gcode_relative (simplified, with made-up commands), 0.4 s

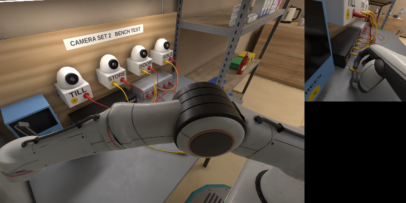R 711 336 811, 43 -6 -90, -1 -100 6, 0, tips 26 53 154, 31 78 156, 9 64 88, -15 60 79, -32 60 72. Base. Camera 240 401 1344, 55 -55 -63, -71 -71 0

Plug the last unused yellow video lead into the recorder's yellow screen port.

G91 G1 X-6.5 Y-22.4 Z2.3 A-2.1 B0.5 C-2.3 S0.3
M100 (thumb) 0.4 2.5 -1.2
M100 (index) 0.9 -1.9 -1.2
M100 (middle) 0.0 -0.3 1.0
M100 (ring) 0.4 0.9 -0.9
